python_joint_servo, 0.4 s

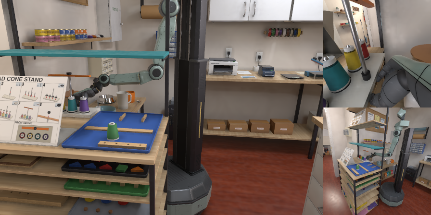R joints 26 7 81 30 -40 19, 670 -153 854, 48 48 -73, 71 -70 0, 22, tips 18 28 149, 19 86 151, 8 52 90, -14 49 80. Torso joints 741. Base. Camera 1096 1294 1327, -57 -76 -31, -80 60 0
arm.servo_j([0.457, 0.119, 1.421, 0.530, -0.704, 0.324])
arm.gripper.move(0.022)
arm.move_thumb(0.018, 0.028, 0.149)
arm.move_index(0.019, 0.086, 0.151)
arm.move_middle(0.008, 0.052, 0.090)
arm.move_ring(-0.014, 0.049, 0.080)
torso.move(0.741)
base.move(0.000, 0.000, 0.000)

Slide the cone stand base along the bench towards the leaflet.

arm.servo_j([0.448, 0.117, 1.460, 0.500, -0.731, 0.364])
arm.gripper.move(0.023)
arm.move_thumb(0.021, 0.027, 0.148)
arm.move_index(0.020, 0.086, 0.150)
